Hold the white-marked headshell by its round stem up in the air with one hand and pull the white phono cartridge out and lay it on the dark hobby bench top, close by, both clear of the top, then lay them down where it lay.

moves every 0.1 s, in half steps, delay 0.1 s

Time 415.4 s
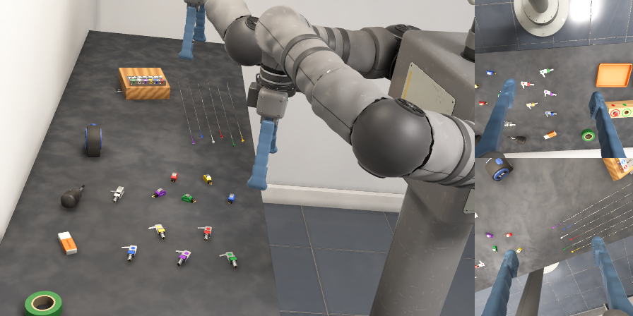C530 R488650643500600500518500598124e518615571 L529655513500600500482500402124e559593435

hold
Re503484495
Re508456488
Re515430483
Re521412484
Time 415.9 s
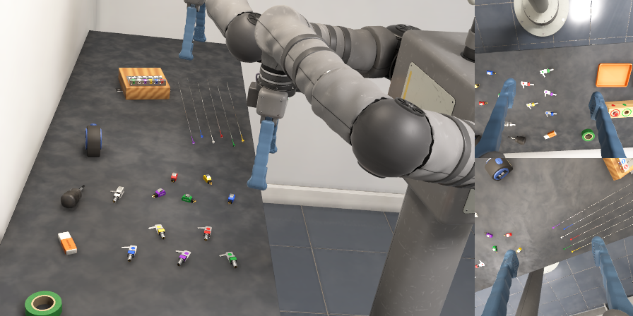C530 R488650643500600500518500598124e518612570 L529655513500600500482500402124e559593435

Re525402485
Re530396492
R500498500e534394499
Re539392507
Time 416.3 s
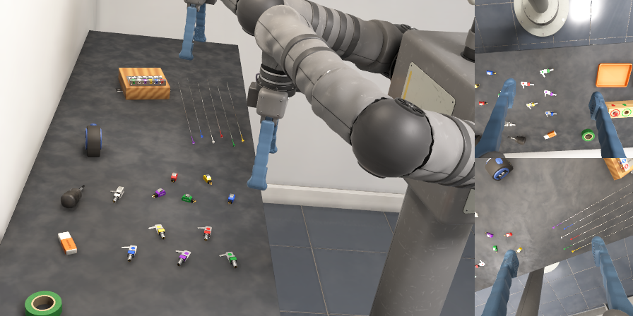C530 R488650643500600499518501598124e522597568 L529655513500600500482500402124e559593435

Re541392515
R500500500e545392526
Re547396536
R497500496500498500460e547404540 L500500500500498500460
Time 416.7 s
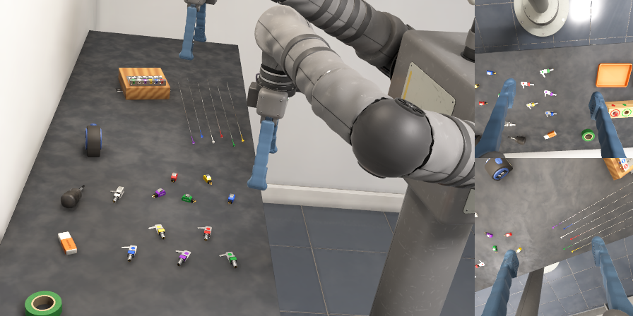C530 R488650643500600499518500598124e528580570 L529655513500600500482500402124e559593435

R490506480500486500460e538432523 L495502502503486495460
R482514458500472500460e527464500 L487506505506472492460
R473524432502460501460e518490471 L477510507511462487500
R467532413502454501460e513506455 L470514508511456486500
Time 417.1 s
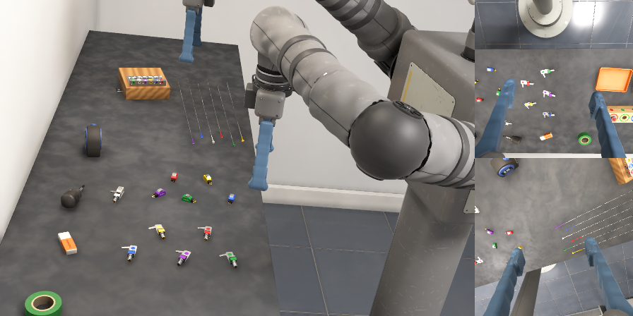C530 R487652639500600500509500600089e535567575 L528655513503600502491502400124e558594435

R463538402500452500460e511514450 L465514508511454486500
R460542399500452500460e507518452 L464514509511452486500
R460544399500452500471e506520454 L463514509511452486460
R461546397500452500500e505522458 L464514509511452486460
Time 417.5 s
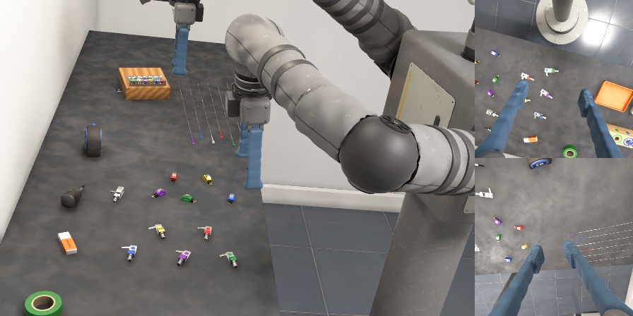C530 R481658624500600500482500598030e537569567 L522657515510599510518508402084e556599435

R461548397500452500500e504524460 L464516509511452486460
R460550399498452499500 L464516509511452486460
R459550400497452501500 L464516509511452486462
R461552401497452501500e498526472 L463514509511452486500
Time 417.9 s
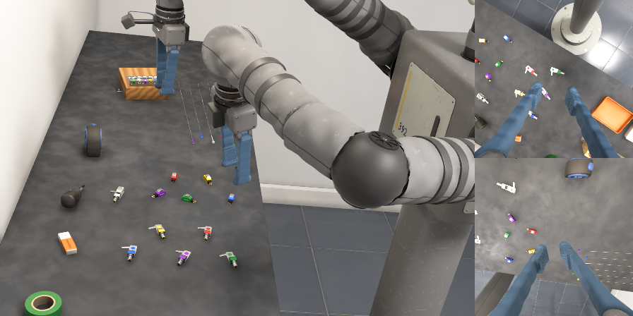C530 R474666607501600500456500590020e537573560 L517660516514597520544511411035e555605435

R463554402499452502500e497522479 L463514509511452486500
R463558402500452500500e495526482 L463514509513452486500
R462560404500452500500e491532482 L462514510513452486500
R464562405499452502500e489538481 L462514510511452486500
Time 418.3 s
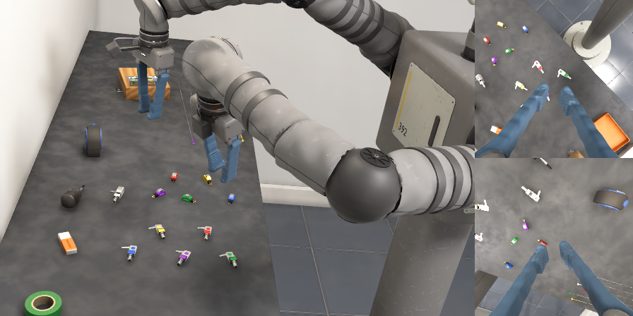C530 R468674591501600500434500575020e537577556 L510662518516594530568512427020e554611435

R465566407499452502500e486544482 L462514510511452486500
R466570410499452502500e485548486 L463514509511452486500
R466574415499452502500 L463514509513452486500
R467578415499452502500 L461514508511452486500
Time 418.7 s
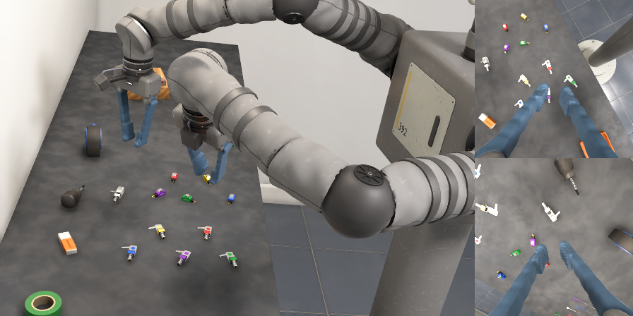C530 R462685576500600501416500554020e534584553 L504664519514590540585509449020e553618435

R469582421499452502500 L462516510512452484500
R471584426499452502500 L463514509511452486500
R477574442498456499500 L470512508511456486500
R484558459497462501500 L475508506510462489500
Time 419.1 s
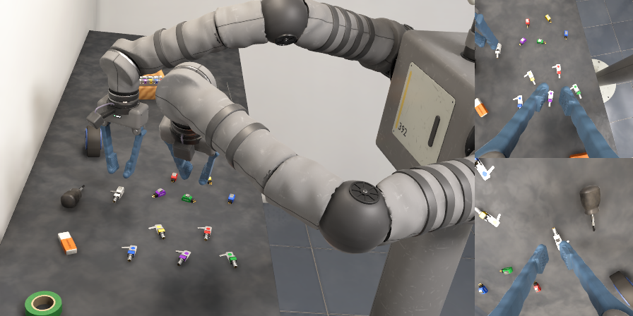C530 R457699563500600501404500529020e531594552 L498667521510587549597503474020e553624435

R491534478499474502500 L485504504508474493500
R495516491499486502500 L493502501
hold
L500500500500498500500
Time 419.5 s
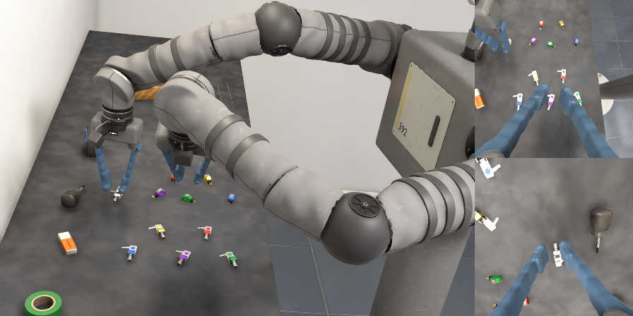C530 R455704559500600500401500515020e529600552 L496667521506584554599500488020e554628434

hold
hold
hold
R498522499
R498542499
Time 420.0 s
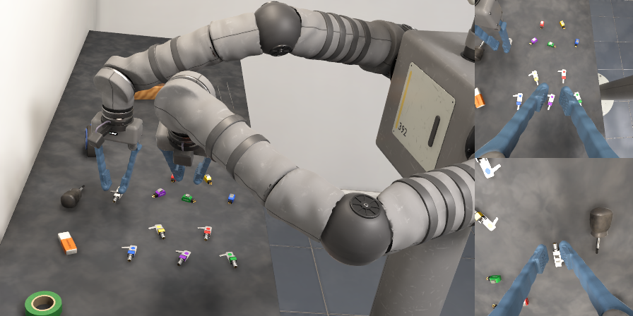C530 R455704560500600500401500515020e529600552 L496667521506584554599500489020e555628433

R498556499e493542497
R500552500e495540496
R501538498
R500526500
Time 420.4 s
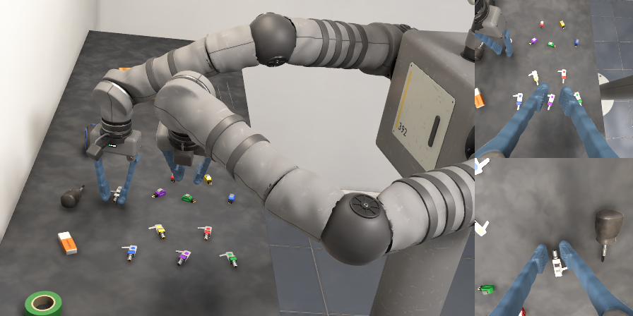C530 R455713559500600500401500515020e527606552 L496667521506584554599500489020e554628433

R498514499
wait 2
R500506500500500500490
R500506500500500500490
R500508500500500500490
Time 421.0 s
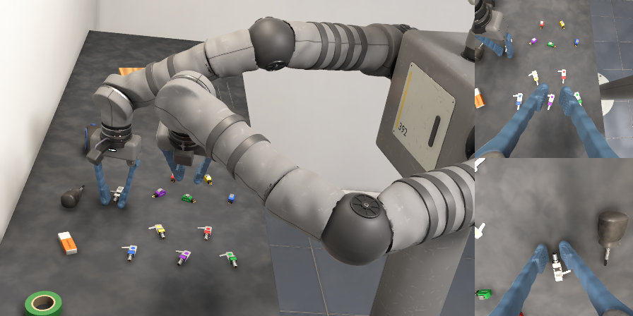C530 R455714559500600500401500515020e527608552 L496667521506584554599500489020e554628433

hold
R499506502500500500490
hold
hold
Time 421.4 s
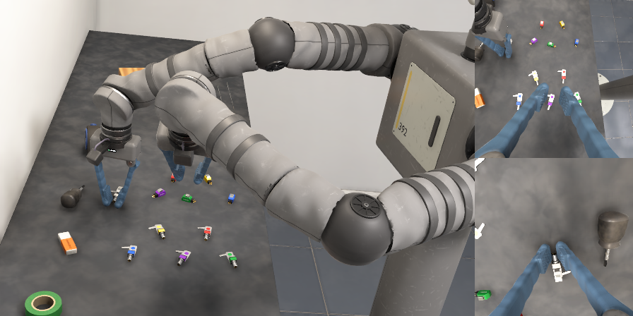C530 R455714559500600500401500515009e527608552 L496667521506584554599500489020e554628433

hold
hold
R502504501
hold
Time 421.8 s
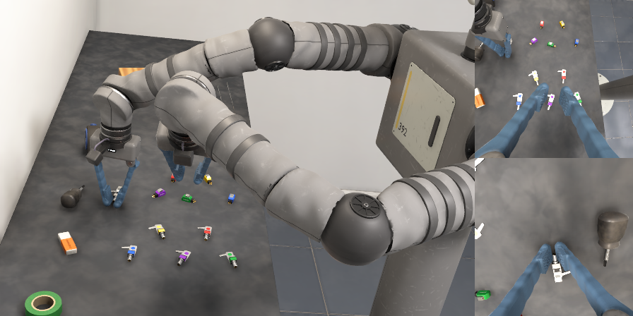C530 R455715559500600500401500515006e527608552 L496667521506584554599500489020e555628433

hold
R502492501 L494508513505490503500
R502476501500502500500 L487516527509480504500
R500456504500510500500 L480524541515470505500
R497440510500520500500 L475530552517466506500
R492430525500530500500 L471534559519464507500
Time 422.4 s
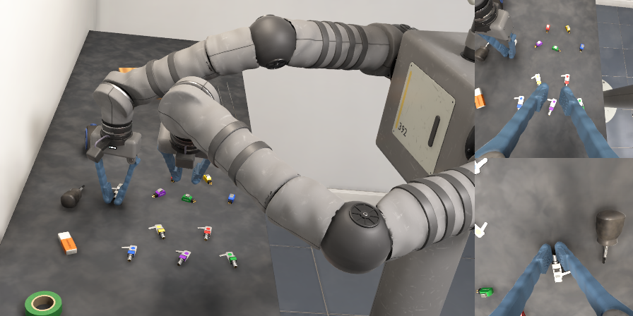C530 R455712559500600500401500516006e528606552 L494669525500582557600502497020e555632433

R485424544501534498500 L470534563518464509500
R478428565501536498500 L467534564518464509500
R473440580501536498500e481476544 L465532563518464509500
R475460575500534500500 L462532561518464509500
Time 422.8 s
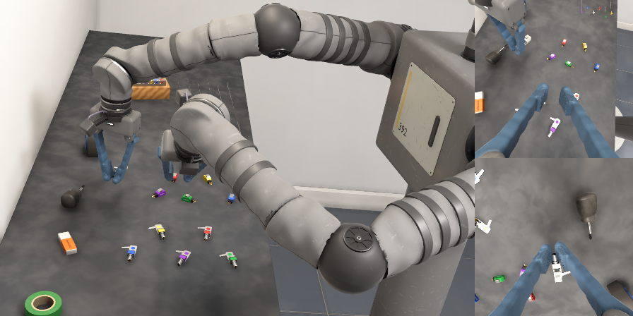C530 R453700565500600500406500533006e528601553 L489675535485576563598505518020e556642435

R480476559500536500500 L462532560518464509500e507568532
R487488536500554500500 L461532559518464509500
R494496517502576501500 L459532558518464509500
R497500505502604501500 L457530557518464509500
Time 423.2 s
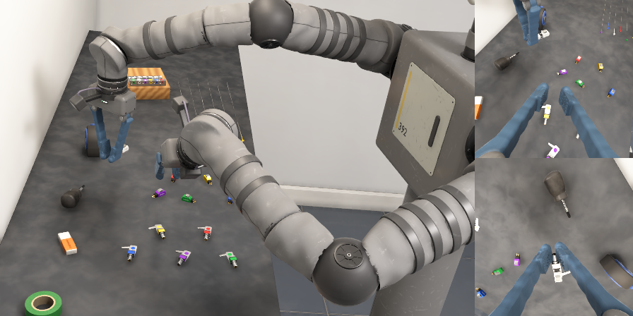C530 R449695576500600500416500554006e525600559 L483680544469569566593506537020e557652440

R500500500502624501500e506526478 L455530556518462509500
R500500500499636502500e505526480 L453530555518462509500
R500500500499640502500e504526482 L452528554518462509500
R500500500499640502500e504530482 L449526551518464509500
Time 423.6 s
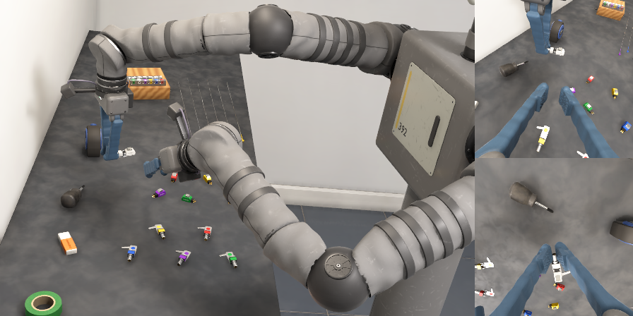C530 R449694577500600500464500593006e526604556 L476685554453561564583505556020e557662448

R498500499500634500500e503530484 L446524547518464509500
R499500497500618500500e504528487 L453520537516466508500
R500500500500598500500e503522490 L465514527513468506500e500520542
R500500500500564500500 L477508516509478504500e494498517
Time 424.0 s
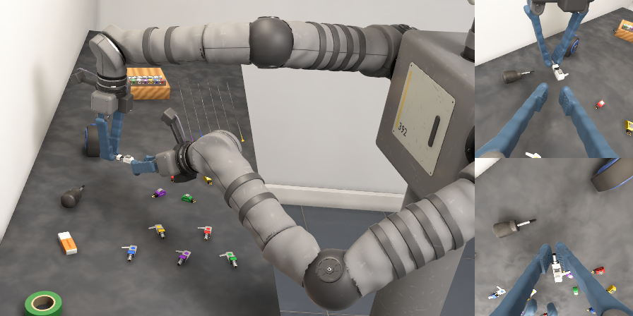C530 R449695577500600500538500592006e527609553 L468689562439552559570501571020e559671459

R500500500500534500500
hold
hold
hold
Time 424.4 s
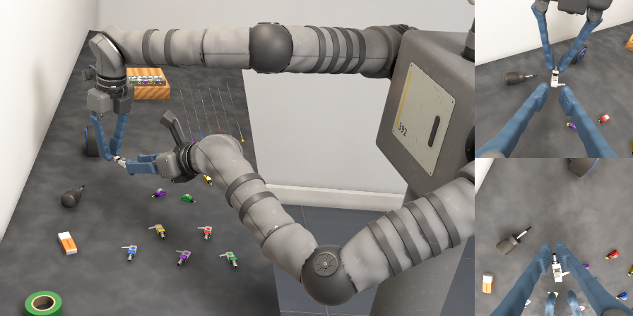C530 R449695577500600500562500578006e527610552 L465690564432549555563500578020e558671461

hold
L485500513499500502500
L470498525498500504500
L461498535
L460500532
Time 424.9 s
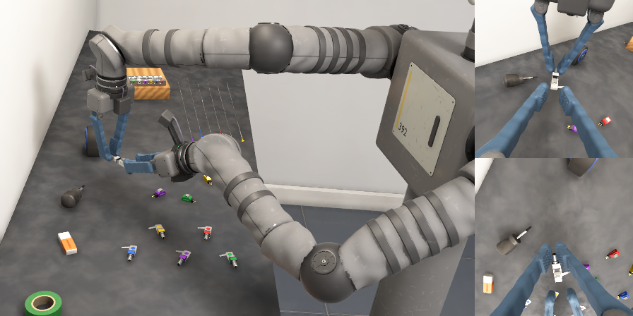C530 R449695576500600500562500578006e527610552 L463690565432548555563500578020e557670464

L471502524
L480502515
hold
hold
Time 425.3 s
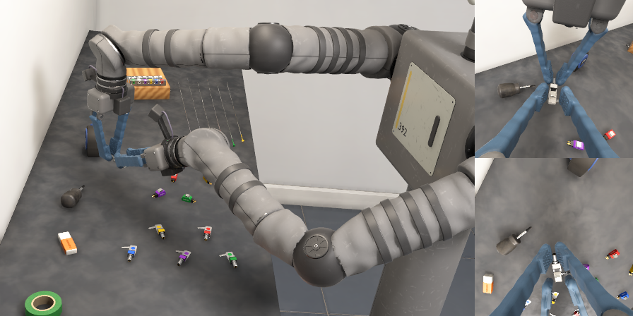C530 R449695577500600500562500578006e527610552 L458690570432548555563501578020e555668470

L499500502
L500500500500500500480
L500502500
R500500500500502500500
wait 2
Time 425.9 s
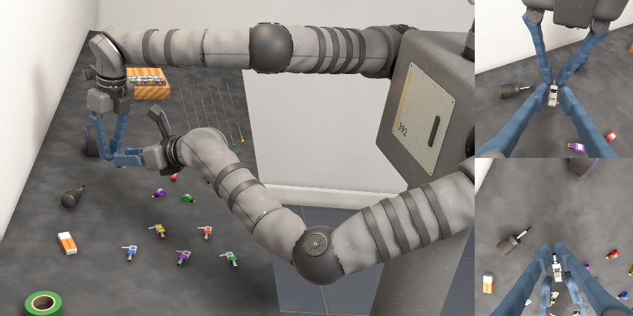C530 R449695577500600500563500578006e527610552 L457691570431548555563501578020e555668470

hold
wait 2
L504500497
L507500495
L511500492
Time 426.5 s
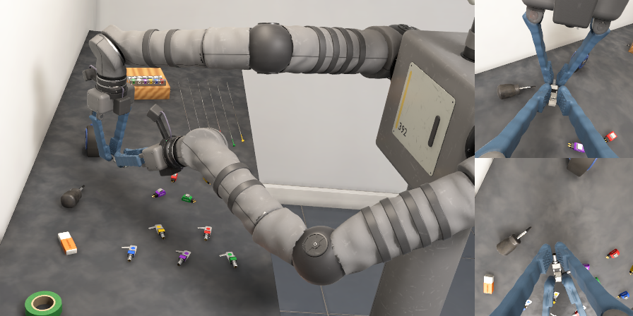C530 R449695576500600500563500578006e527611552 L457691570431548555563501578010e555668470

L516498490
L519498487498502499500
L524498483
L526498479
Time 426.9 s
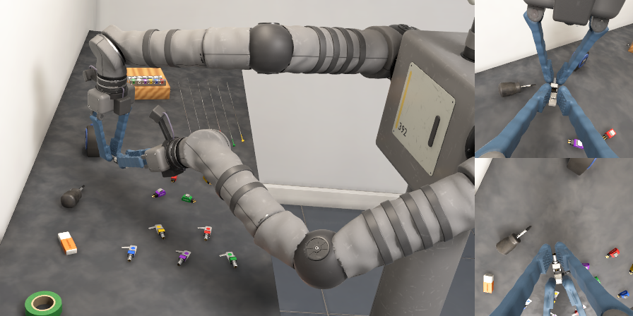C530 R449694576500600500563500578006e527610552 L459691569431548555563501578010e555669469

L529498476
L530496475500502500500
L528496478500506500500
L520498485
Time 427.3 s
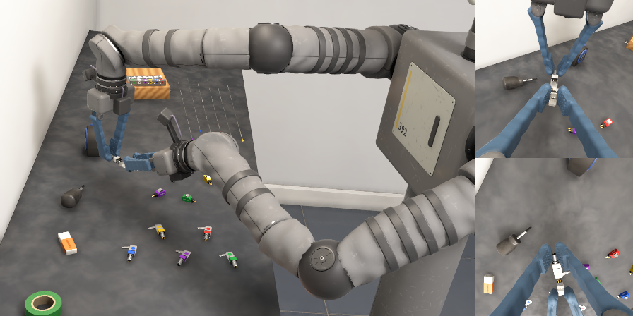C530 R449695577500600500563500578006e527611552 L463690565432548555563502577010e557670463

hold
L504500497
hold
hold
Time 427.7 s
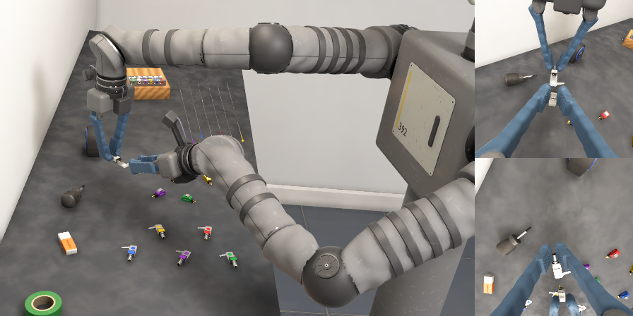C530 R449695577500600500563500578006e527611552 L466690563433548556565502576010e558670460

L499522502500506500500
L500550504501514498500
L499584506503520499500
L501602507503522499500
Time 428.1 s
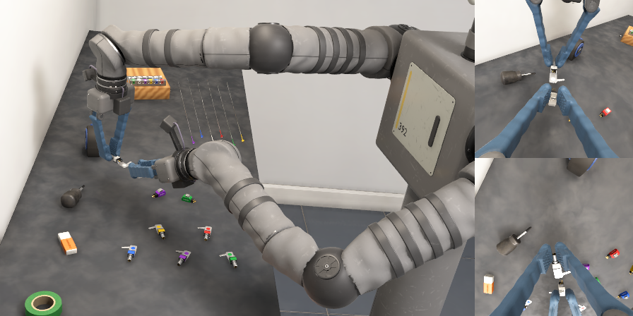C530 R449695577500600500563500578006e527611552 L466694564436549559568502573010e559671460

L502596505503520499500e504506502
L502576505501518498500
L499546502500512500500
L500526500500508500513
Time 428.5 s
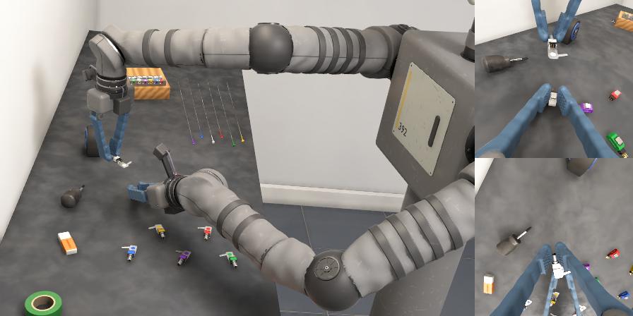C530 R449695577500600500563500578006e527611552 L466709565443548567576500565010e560672460

hold
hold
hold
hold
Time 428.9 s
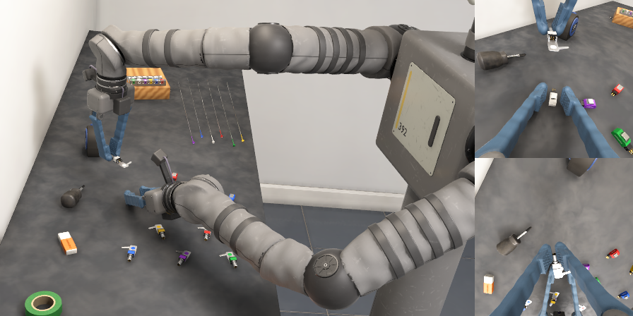C530 R449695576500600500563500578006e527611552 L466711565445548568578501563023e559672460

hold
R500500500500472500500 L501480498
R500500500500442500500 L503458493
R500500500500408500500 L510432483
R500500500500386500500e497472512 L517418468500500500527
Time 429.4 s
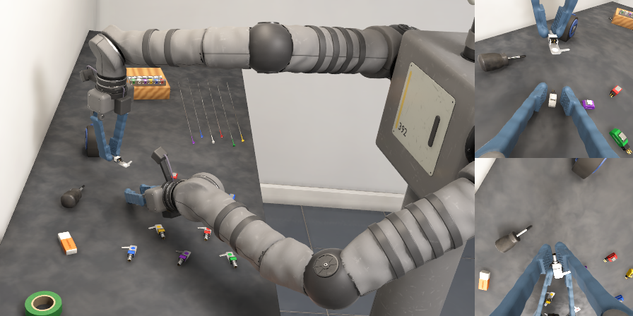C530 R449695576500600500553500585006e527610552 L466709564445548568578500563023e559671459

R500500500500370500500e496466518 L526414455
R500498500500362500500e495464520 L532416442
R500500500500358500500e494466522 L538426434
R500500500500360500500e496468522 L541434429
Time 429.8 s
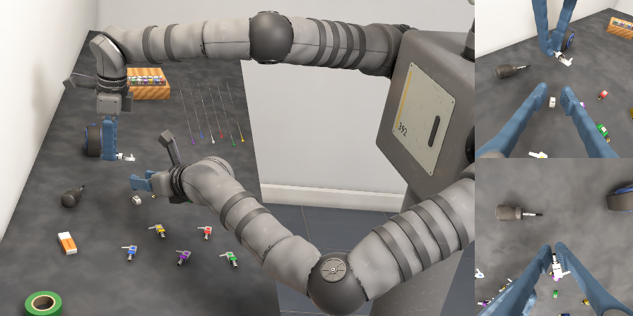C530 R449695577500600500488500599006e526605555 L470695558445548568578501563027e559666450

R500498500501370498500e496470522 L537448438
R502500496501386498500 L530464452
R505504480500412500500 L516480472
R514514462500438500500 L507492486
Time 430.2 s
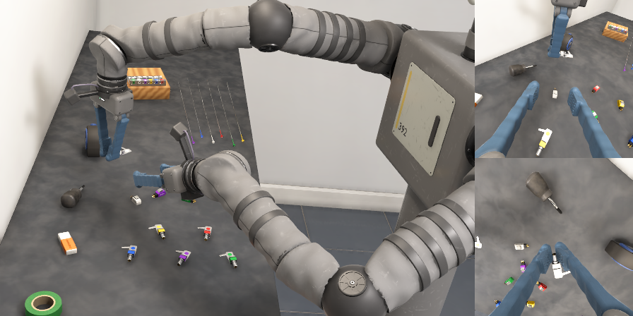C530 R449695576500600500424500565006e525600558 L476686548444548568578501563050e563662438

R521526439500456500500
R526540424500462500500
R527558426500464500500
R524572436500466500500e509528473
